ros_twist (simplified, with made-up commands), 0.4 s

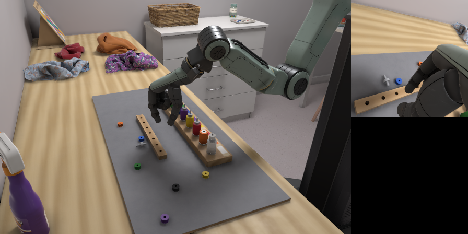R 674 32 98, 7 7 -100, 72 -69 0, 10, tips 19 36 149, 21 77 150, 8 52 90, -13 48 80. Camera 867 746 512, -26 -83 -48, -95 30 0

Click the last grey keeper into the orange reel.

twist: {linear: {x: 0.104, y: -0.011, z: -0.057}, angular: {x: 0.05, y: -0.07, z: -0.68}}
gripper: {position: 0.009}
thumb: {thumb_x: 0.000, thumb_y: 0.000, thumb_z: 0.000}
index: {index_x: 0.000, index_y: 0.000, index_z: 0.000}
middle: {middle_x: 0.000, middle_y: 0.000, middle_z: 0.000}
ring: {ring_x: 0.000, ring_y: 0.000, ring_z: 0.000}
